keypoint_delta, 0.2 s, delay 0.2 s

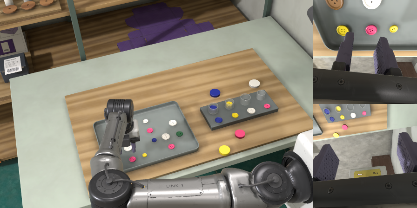R 343 664 1155, 0 100 0, 95 0 32, 94. L -154 1046 841, 0 100 0, 99 0 13, 34. Base. Camera 1949, -4 71 70, 100 5 0

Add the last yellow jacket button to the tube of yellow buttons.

R500500500 L462528478499499500500499500 B500500500
